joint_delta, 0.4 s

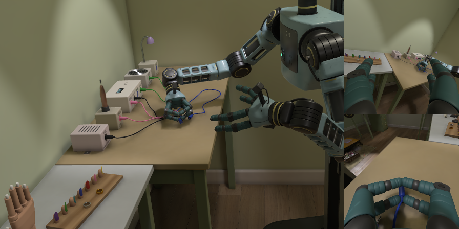R joints 33 31 -25 68 96 -89 2, 508 -159 832, -9 84 -53, 99 11 0, 0, tips 19 -4 110, 19 6 111, -19 10 109, -19 -9 109. L joints -10 21 57 122 -71 88 -120, 385 366 1071, 71 -70 -7, -65 -69 32, 112, tips 19 66 131, 19 -66 131, -19 -66 131, -19 66 131. Torso joints 666. Base. Camera 553 1484 1528, -1 -93 -38, -99 5 -11

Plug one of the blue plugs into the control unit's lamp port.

R504511509533508489533501t500506496i500492494m500494496r500506496 B500500500
